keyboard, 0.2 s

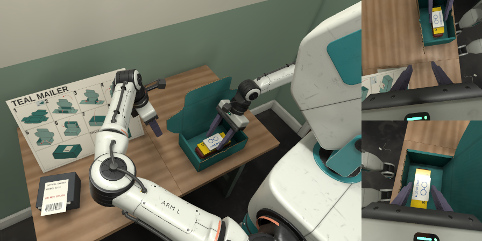R 174 826 562, -35 91 -21, -51 0 86, 64. L -69 716 544, 22 97 14, 51 0 -86, 65. Base. Camera 890, 3 78 63, 100 -4 0

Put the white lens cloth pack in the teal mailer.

R> z5
